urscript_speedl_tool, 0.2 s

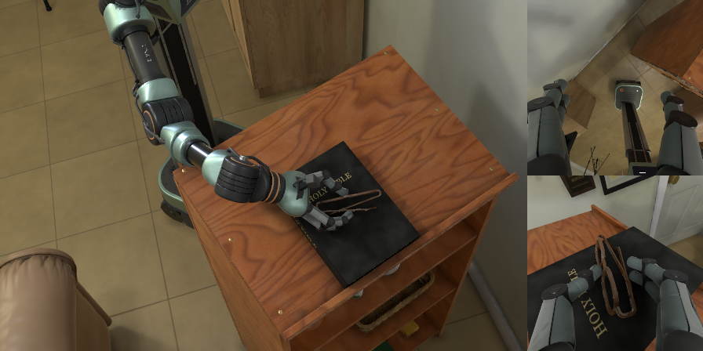R 47 1030 621, 82 57 6, -3 15 -99, 37, tips 0 -27 145, 12 25 146, -12 28 146. L 318 870 1252, 0 100 0, -49 0 -87, 126, tips 0 75 145, 12 -74 147, -12 -74 147. Camera 2176, -9 82 56, 99 11 0

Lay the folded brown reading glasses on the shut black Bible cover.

speedl(in_tool([-0.002, 0.001, 0.001, 0.00, 0.00, 0.00]), a=5) # right
rq_move(178) # right
set_thumb([0.000, -0.020, 0.005]) # right
set_index([0.000, 0.016, 0.001]) # right
set_middle([0.000, 0.026, 0.005]) # right
speedl(in_tool([0.000, 0.000, 0.000, 0.00, 0.00, 0.00]), a=5) # left
rq_move(0) # left
set_thumb([0.000, 0.000, 0.000]) # left
set_index([0.000, 0.000, 0.000]) # left
set_middle([0.000, 0.000, 0.000]) # left
